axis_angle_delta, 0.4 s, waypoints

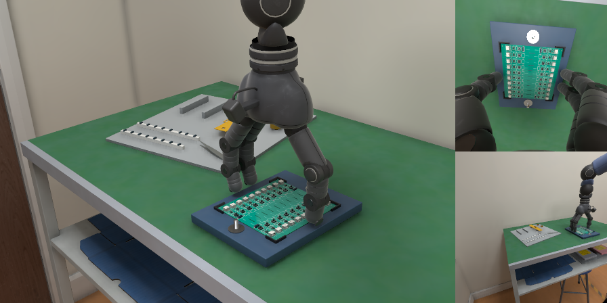R 762 -265 822, 0 1 -100, -20 98 1, 113, tips 0 -69 177, 15 67 178, -15 67 178. Camera 390 -819 1189, 43 80 -41, 87 -50 -5

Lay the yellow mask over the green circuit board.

position: 0.7 1.8 3.5; rotation: 0.23 -0.15 0.96 0.3; gripper: 8.4; thumb: 0.0 1.1 0.0; index: 0.0 -2.0 0.0; middle: 0.0 -2.0 0.0
